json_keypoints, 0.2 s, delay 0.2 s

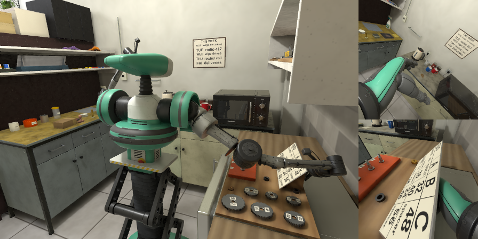R 169 -667 866, 0 56 -83, 100 1 1, 36, tips 15 12 111, 15 82 112, 6 43 74, -10 40 66, -21 39 60. L 469 211 1399, 73 -55 -41, -59 -81 4, 96, tips 15 12 123, 21 -106 124, 4 -106 125, -13 -107 122, -28 -104 102. Base. Camera -760 -505 1409, 88 38 -28, 38 -92 -3
{"right": {"points": [168.4, -734.2, 965.2, 140.8, -667.5, 865.3, 196.6, -667.0, 865.8], "thumb": [15.3, 11.7, 110.9], "index": [15.2, 81.8, 112.3], "middle": [6.3, 43.3, 74.0], "ring": [-9.6, 39.8, 66.1], "little": [-21.2, 38.9, 59.7]}, "left": {"points": [381.4, 277.0, 1448.3, 434.6, 164.1, 1401.5, 502.9, 257.7, 1396.9], "thumb": [15.0, 12.0, 123.1], "index": [21.1, -105.7, 124.2], "middle": [4.0, -106.2, 125.3], "ring": [-12.6, -106.9, 121.6], "little": [-28.1, -104.4, 102.2]}, "base": [0.0, 0.0, 0.000]}

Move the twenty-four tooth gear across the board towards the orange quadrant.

{"right": {"points": [168.0, -732.8, 962.7, 144.9, -666.2, 862.7, 192.2, -665.9, 863.2], "thumb": [16.0, 16.7, 107.1], "index": [16.2, 76.3, 107.4], "middle": [6.2, 44.0, 73.9], "ring": [-9.6, 39.8, 66.2], "little": [-21.3, 39.1, 60.1]}, "left": {"points": [382.2, 276.2, 1448.2, 435.3, 163.4, 1401.2, 503.6, 257.1, 1396.7]}, "base": [0.0, 0.0, 0.001]}
